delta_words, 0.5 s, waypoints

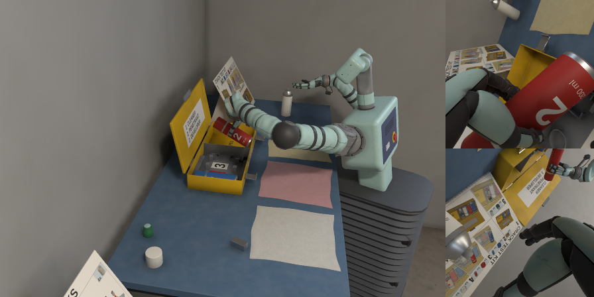R 413 743 2034, -81 9 58, -58 0 -81, 81, tips 13 -10 103, 18 89 104, 3 90 106. L 57 783 1542, -27 95 12, -34 2 -94, 45, tips 12 -12 104, 17 -70 108, 3 -69 105. Base. Camera 946, 1 49 87, 100 -2 0

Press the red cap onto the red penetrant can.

R right 0t500501500i500500500m500499500 L left 52 down 62 near 92 tipnear 13 ccw 10 tipright 17 close 15t500470492i500509499m500520494 B500500500
